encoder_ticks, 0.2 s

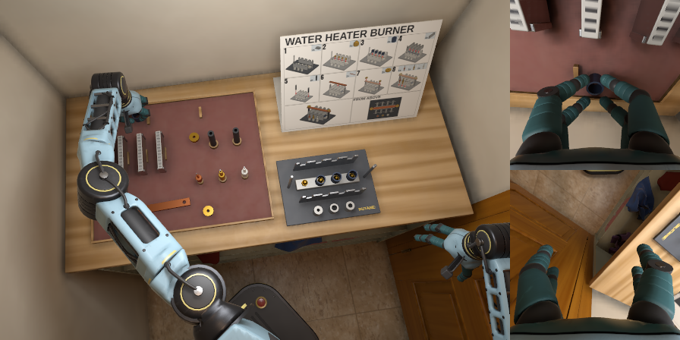R joints 77 18 -71 72 -106 100 141, 547 -77 135, 0 0 -100, 0 100 0, 112, tips 19 -66 131, 19 66 131, -19 66 131, -19 -66 131. L joints 80 98 -108 49 109 -61 -82, 234 787 43, 8 13 -99, -86 51 0, 13, tips 19 15 131, 19 -15 131, -19 -15 131, -19 15 131. Torso joints 714. Base. Camera 150 175 1077, 21 22 -95, 73 -68 0
2927,2248,1235,2862,838,3183,3647,112,19,-66,131,19,66,131,-19,66,131,-19,-66,131,2955,3158,820,2606,3292,1355,1109,13,19,15,131,19,-15,131,-19,-15,131,-19,15,131,714,0,0,2048

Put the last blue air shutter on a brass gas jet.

2927,2248,1235,2862,838,3183,3648,112,19,-66,131,19,66,131,-19,66,131,-19,-66,131,2944,3142,789,2592,3329,1381,1099,14,19,14,130,19,-15,131,-19,-14,131,-19,15,131,714,0,0,2048
